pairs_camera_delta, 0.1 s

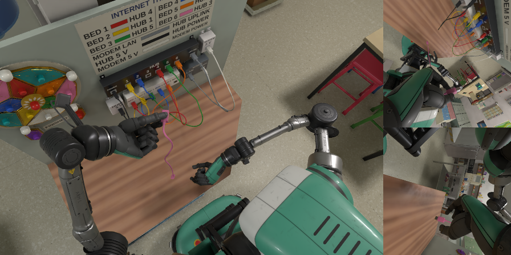R 11 178 963, -85 2 52, -20 91 -36, 17, tips 15 25 125, 15 69 125, 6 44 75, -10 41 66, -21 39 60. L -68 -18 571, 87 -42 27, 10 -39 -91, 2, tips 17 -34 125, 16 -56 125, 7 -45 62, -10 -43 56, -22 -42 51. Base. Camera 1099, 9 -39 -92

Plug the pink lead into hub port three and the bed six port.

R: position x=-23 y=+16 z=-15 rotation rx=+1.2 ry=-3.0 rz=+3.3 thumb thumb_x=+0 thumb_y=+0 thumb_z=+0 index index_x=+0 index_y=+0 index_z=+0 middle middle_x=+0 middle_y=+0 middle_z=+0 ring ring_x=+0 ring_y=+0 ring_z=-1 little little_x=+0 little_y=+0 little_z=+0 | L: position x=+0 y=+0 z=+0 grip=-2 thumb thumb_x=+2 thumb_y=-13 thumb_z=-4 index index_x=+2 index_y=+14 index_z=-5 middle middle_x=+0 middle_y=+0 middle_z=+1 ring ring_x=+0 ring_y=+0 ring_z=+0 little little_x=+1 little_y=+0 little_z=+1 | base forward=+0 left=+0 turn_left=+0.0
